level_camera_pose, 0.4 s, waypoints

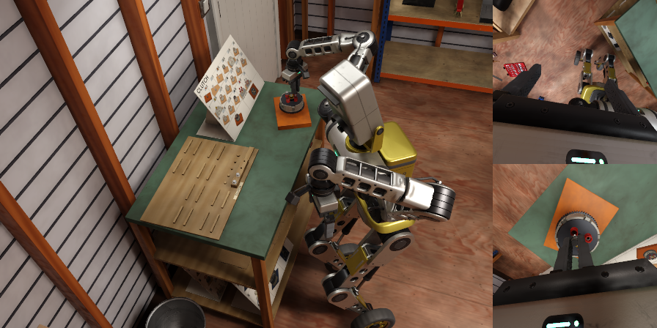R 80 1367 1622, 0 100 0, -74 0 -68, 11. L 94 1060 737, 0 100 0, -24 0 97, 110. Base. Camera 1527, -7 75 66, 100 10 0
R520842655500600500426500432011 L523765434500600500476500597110 B500500500

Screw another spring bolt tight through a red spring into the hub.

R520844656500600500427500432006
